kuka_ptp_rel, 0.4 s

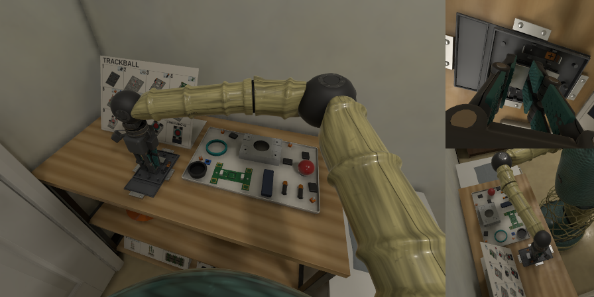R joints 98 -12 84 91 97 82 13, 504 396 841, 1 1 -100, 100 -1 1, 21. Torso joints 522. Base. Camera 128 23 1374, 68 20 -70, 29 -96 0

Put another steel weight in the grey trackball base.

PTP_REL {A1 -0.62, A2 -0.13, A3 -0.72, A4 -0.03, A5 -0.35, A6 -0.57, A7 0.08}
GRIP(12.7)
